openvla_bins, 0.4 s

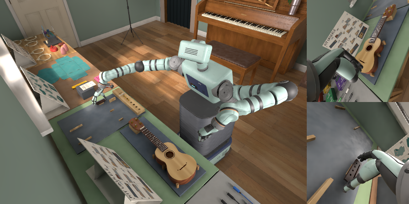R -408 -6 1517, 7 75 66, -77 46 -44, 81, tips 12 -11 103, 20 89 104, 5 89 105. L 247 190 972, 7 75 66, 96 -23 15, 0, tips 18 -37 68, 15 -41 105, 5 -37 62. Base. Camera 1003, -7 -75 -66

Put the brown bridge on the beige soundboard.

128 128 128 128 128 128 215 128 136 129 128 117 129 128 119 128 128 128 128 128 128 128 0 128 128 128 128 128 128 128 128 128 128 128 128
